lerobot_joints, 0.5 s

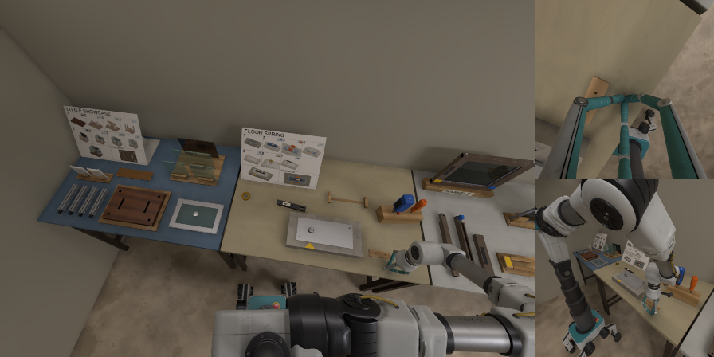R joints 33 102 -83 100 -87 39 10, 229 -566 12, 0 0 -100, -98 20 0, 1, tips 0 -7 199, 4 3 199, -7 3 199. Torso joints 430. Base. Camera 46 -14 1159, 50 0 -87, -1 -100 -1
{"j1.pos": 32.8, "j2.pos": 101.6, "j3.pos": -83.0, "j4.pos": 100.0, "j5.pos": -87.2, "j6.pos": 39.3, "j7.pos": 9.8, "grip.pos": 1, "thumb_x.pos": 0.0, "thumb_y.pos": -7.4, "thumb_z.pos": 199.4, "index_x.pos": 4.5, "index_y.pos": 3.2, "index_z.pos": 199.2, "middle_x.pos": -7.2, "middle_y.pos": 3.3, "middle_z.pos": 199.1, "t1.pos": 430.0, "forward.pos": 0.0, "left.pos": 0.0, "turn_left.pos": 0.0}

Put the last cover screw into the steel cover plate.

{"j1.pos": 32.8, "j2.pos": 101.5, "j3.pos": -83.0, "j4.pos": 99.9, "j5.pos": -87.2, "j6.pos": 39.3, "j7.pos": 9.8, "grip.pos": 8, "thumb_x.pos": 0.0, "thumb_y.pos": -14.5, "thumb_z.pos": 199.4, "index_x.pos": 12.7, "index_y.pos": 7.2, "index_z.pos": 199.2, "middle_x.pos": -12.2, "middle_y.pos": 7.4, "middle_z.pos": 199.2, "t1.pos": 430.0, "forward.pos": 0.0, "left.pos": 0.1, "turn_left.pos": 0.0}
